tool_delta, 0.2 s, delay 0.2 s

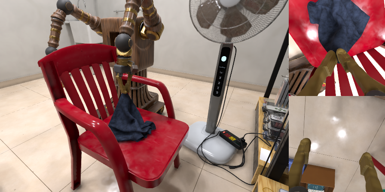R -577 374 1001, 0 100 0, 83 0 -56, 100. L -88 282 667, -1 100 -7, -63 -6 -77, 1. Camera 826, 0 42 91, 100 0 0

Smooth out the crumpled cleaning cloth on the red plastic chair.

R500500500500500500500 L549500407494498474499
